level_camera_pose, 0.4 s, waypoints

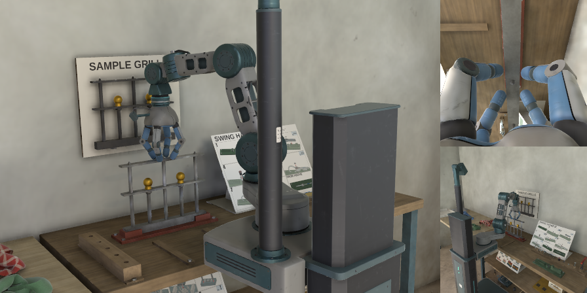R -193 348 1701, 0 100 0, 19 0 98, 47, tips 0 -36 156, 30 0 156, 0 30 156, -32 0 156. Base. Camera 600, 0 19 98, 100 2 0
R452587675500600500519500598047t500500500i500500500m500500500r500500500 B500500500

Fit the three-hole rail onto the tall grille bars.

R455578671500600500519500598070t500491501i515500501m500515502r487500501
